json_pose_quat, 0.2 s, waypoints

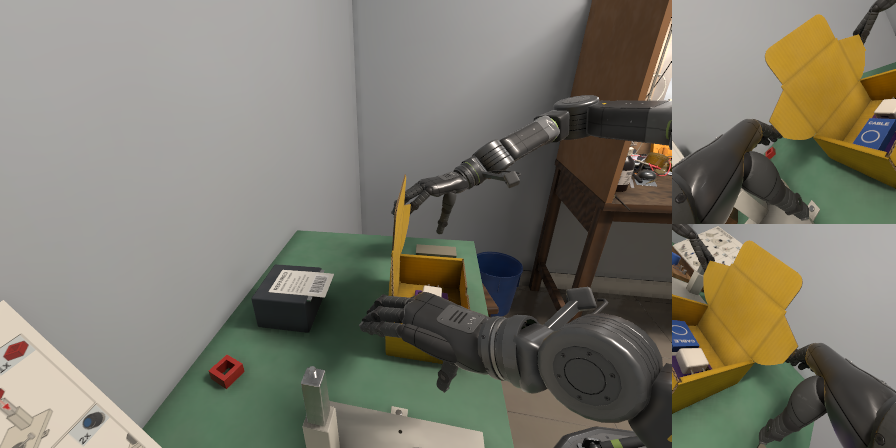R 581 -232 115, 43 21 -88, 79 38 47, 96, tips 15 -12 123, 19 104 125, 4 106 125, -13 107 122, -28 104 103. L 607 145 113, 39 -26 -88, -74 49 -47, 96, tips 15 12 123, 19 -104 125, 4 -106 125, -13 -107 122, -28 -104 102. Base. Camera 618 483 471, 20 -87 -44, -98 -19 -7
{"right": {"position": [0.581, -0.232, 0.115], "rotation": [0.129, 0.517, 0.820, 0.208], "gripper": 0.096, "thumb": [0.015, -0.012, 0.123], "index": [0.019, 0.104, 0.125], "middle": [0.004, 0.106, 0.125], "ring": [-0.013, 0.107, 0.122], "little": [-0.028, 0.104, 0.103]}, "left": {"position": [0.607, 0.145, 0.113], "rotation": [0.114, -0.460, 0.854, -0.213], "gripper": 0.096, "thumb": [0.015, 0.012, 0.123], "index": [0.019, -0.104, 0.125], "middle": [0.004, -0.106, 0.125], "ring": [-0.013, -0.107, 0.122], "little": [-0.028, -0.104, 0.102]}, "base": [0.000, 0.000, 0.000]}

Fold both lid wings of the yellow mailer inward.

{"right": {"position": [0.568, -0.225, 0.115], "rotation": [0.129, 0.513, 0.823, 0.208], "index": [0.023, 0.107, 0.124]}, "left": {"position": [0.593, 0.138, 0.113], "rotation": [0.113, -0.455, 0.857, -0.213], "index": [0.023, -0.106, 0.125]}}
